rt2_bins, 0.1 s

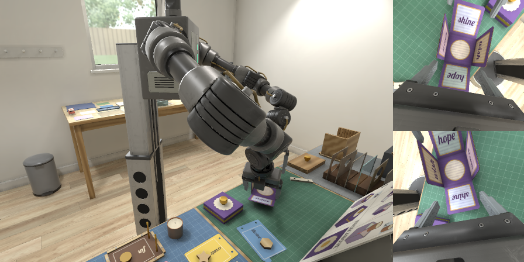R 396 -271 63, 15 40 -91, 93 -35 0, 95. L 453 -124 72, -15 -40 -91, -94 34 0, 95. Base. Camera 242 -913 524, -11 93 -35, 99 11 -1

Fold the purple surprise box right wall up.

0 125 120 130 137 125 128 34 128 130 135 121 130 127 34 128 128 128
